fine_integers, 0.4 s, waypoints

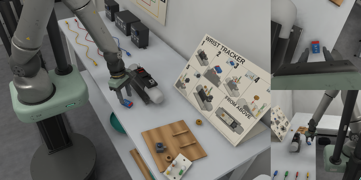R 221 354 44, 23 12 -97, 47 -89 0, 48. Base. Camera 902 42 776, -65 35 -68, 47 88 0
22080,35404,4433,-29634,-7307,-3904,4813,0,0,0

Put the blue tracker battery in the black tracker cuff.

22658,35677,1796,-29681,-7174,-3908,4813,3,-2,0
